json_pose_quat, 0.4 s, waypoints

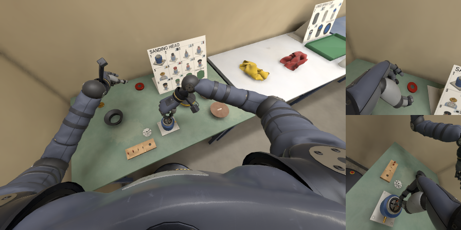R 403 -27 152, 0 0 -100, -17 99 0, 0, tips 15 39 124, 16 52 125, 6 45 63, -10 42 56, -22 42 51. L 629 201 241, 53 -53 -66, -71 -71 0, 40, tips 15 -9 124, 15 -84 125, 6 -43 74, -10 -40 66, -21 -39 60. Base. Camera 115 -9 690, 48 -7 -87, -14 -99 0
{"right": {"position": [0.403, -0.027, 0.152], "rotation": [0.000, 0.085, -0.996, -0.001], "gripper": 0.000, "thumb": [0.015, 0.039, 0.124], "index": [0.016, 0.052, 0.125], "middle": [0.006, 0.045, 0.063], "ring": [-0.010, 0.042, 0.056], "little": [-0.022, 0.042, 0.051]}, "left": {"position": [0.629, 0.201, 0.241], "rotation": [0.158, 0.843, -0.349, 0.378], "gripper": 0.040, "thumb": [0.015, -0.009, 0.124], "index": [0.015, -0.084, 0.125], "middle": [0.006, -0.043, 0.074], "ring": [-0.010, -0.040, 0.066], "little": [-0.021, -0.039, 0.060]}, "base": [0.000, 0.000, 0.000]}

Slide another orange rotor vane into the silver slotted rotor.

{"right": {"position": [0.402, -0.025, 0.140], "thumb": [0.016, 0.051, 0.120], "index": [0.018, 0.041, 0.121], "little": [-0.021, 0.042, 0.051]}, "left": {"position": [0.628, 0.201, 0.242], "thumb": [0.014, -0.009, 0.124], "ring": [-0.010, -0.041, 0.066]}}
